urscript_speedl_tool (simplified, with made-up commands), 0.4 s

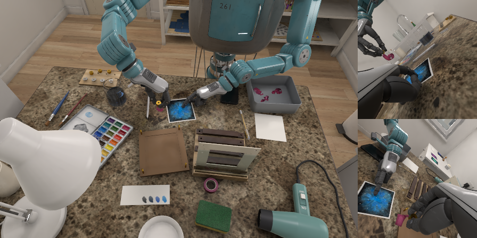R -70 538 479, 0 100 0, 95 0 -32, 7, tips 16 35 125, 26 56 127, 7 58 127. L 80 683 578, -29 95 -11, 88 31 35, 0, tips 32 -78 94, 29 -110 121, 6 -40 64. Base. Camera 672, 0 80 60, 100 0 0

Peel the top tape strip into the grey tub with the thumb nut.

right: speedl(in_tool([0.000, 0.000, 0.000, 0.00, 0.00, 0.00]), a=5)
right: rq_move(255)
right: set_thumb([0.000, 0.000, 0.000])
right: set_index([0.000, 0.000, 0.000])
right: set_middle([0.000, 0.000, 0.000])
left: speedl(in_tool([0.000, 0.000, 0.000, 0.00, 0.00, 0.00]), a=5)
left: rq_move(255)
left: set_thumb([0.000, 0.000, 0.000])
left: set_index([0.000, 0.000, 0.000])
left: set_middle([0.000, 0.000, 0.000])
set_base([0.000, 0.000, 0.000])
